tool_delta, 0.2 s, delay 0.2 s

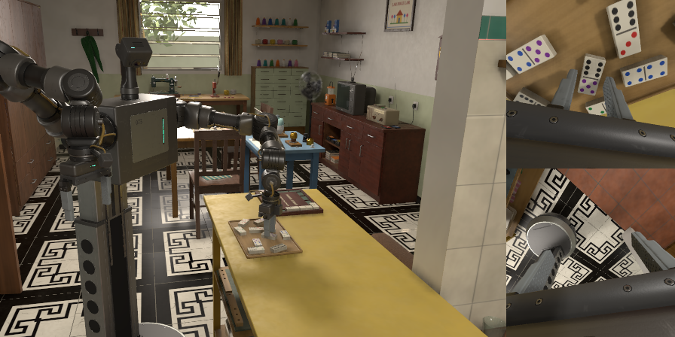R -388 390 996, 0 100 0, -41 0 -91, 110. L 76 701 1573, 0 100 0, 44 0 90, 38. Base. Camera 734, 0 28 96, 100 -2 0

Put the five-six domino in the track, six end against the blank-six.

R500500500 L500500509500500500500 B500500500
